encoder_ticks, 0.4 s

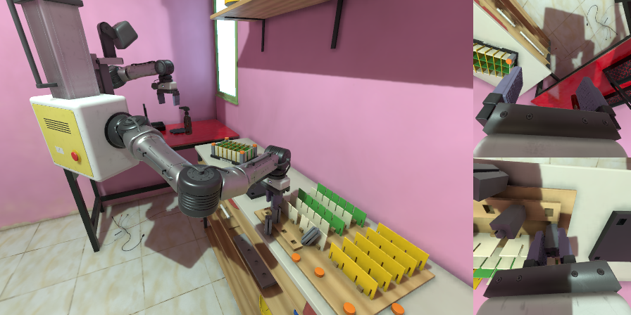R joints 108 115 -111 104 81 -87 14, 229 -674 69, 0 0 -100, 40 91 0, 21. L joints 113 19 -87 99 113 -97 82, 449 12 336, 0 0 -100, 0 100 0, 94. Torso joints 218. Base. Camera -442 -883 557, 80 44 -41, 48 -88 -1
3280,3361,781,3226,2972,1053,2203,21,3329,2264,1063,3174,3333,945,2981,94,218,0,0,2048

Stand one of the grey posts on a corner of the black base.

3287,3361,875,3240,2993,953,2204,0,3329,2264,1063,3175,3333,946,2982,94,218,0,0,2048
